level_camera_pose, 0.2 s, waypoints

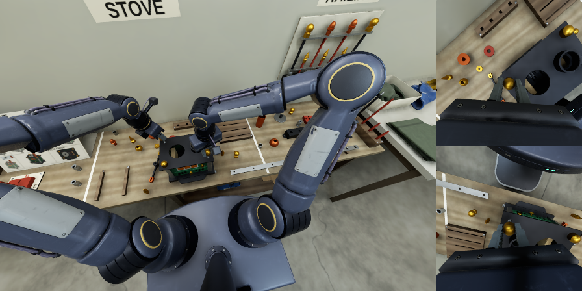R -44 527 300, 0 100 0, -86 0 -52, 25. L -255 526 379, 14 97 21, 83 0 -55, 25. Base. Camera 758, 0 85 53, 100 0 0
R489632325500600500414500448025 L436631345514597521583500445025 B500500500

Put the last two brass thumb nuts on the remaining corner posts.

R489634325500600500414500449017 L436634345514597521584499445017
